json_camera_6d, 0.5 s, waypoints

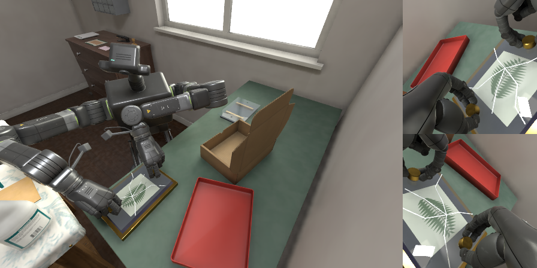R -292 237 587, 0 73 68, 96 19 -21, 17, tips 15 31 124, 24 64 125, 6 63 125, -10 41 57, -22 41 51. L -186 142 689, 1 73 68, -56 -56 61, 17, tips 15 -31 124, 24 -61 125, 6 -64 125, -10 -41 57, -22 -41 52. Base. Camera 605, -1 -73 -68
{"right": {"position": [-0.292, 0.237, 0.587], "rotation": [0.280, -0.657, 0.700, 0.960, 0.188, -0.207], "gripper": 0.017, "thumb": [0.015, 0.031, 0.124], "index": [0.024, 0.064, 0.125], "middle": [0.006, 0.063, 0.125], "ring": [-0.010, 0.041, 0.057], "little": [-0.022, 0.041, 0.051]}, "left": {"position": [-0.186, 0.142, 0.689], "rotation": [-0.828, 0.386, -0.407, -0.561, -0.560, 0.609], "gripper": 0.017, "thumb": [0.015, -0.031, 0.124], "index": [0.024, -0.061, 0.125], "middle": [0.006, -0.064, 0.125], "ring": [-0.010, -0.041, 0.057], "little": [-0.022, -0.041, 0.052]}, "base": [0.000, 0.000, 0.000]}

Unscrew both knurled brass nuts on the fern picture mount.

{"right": {"position": [-0.293, 0.238, 0.587], "rotation": [-0.519, -0.580, 0.628, 0.855, -0.359, 0.375], "gripper": 0.002, "thumb": [0.017, 0.047, 0.119], "index": [0.022, 0.055, 0.123], "middle": [0.006, 0.056, 0.122], "ring": [-0.010, 0.043, 0.056], "little": [-0.021, 0.042, 0.051]}, "left": {"position": [-0.186, 0.142, 0.690], "rotation": [-0.150, 0.676, -0.721, -0.989, -0.096, 0.116], "gripper": 0.002, "thumb": [0.016, -0.045, 0.120], "index": [0.023, -0.056, 0.123], "middle": [0.006, -0.057, 0.123], "ring": [-0.010, -0.044, 0.056], "little": [-0.021, -0.041, 0.051]}, "base": [0.000, 0.000, -0.001]}
